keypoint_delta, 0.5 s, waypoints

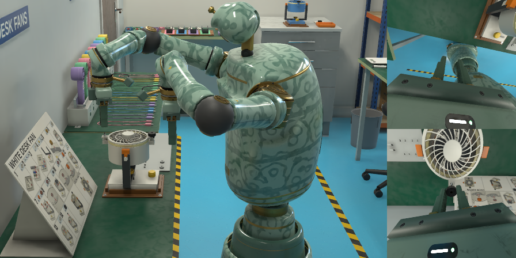R -281 585 1711, -1 100 0, 24 0 -97, 24. L -54 565 1513, 1 100 1, 1 -1 100, 26. Base. Camera 807, 0 33 94, 100 -1 0

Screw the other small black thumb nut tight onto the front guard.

R498522500506500477494500523 L499500499 B500500500
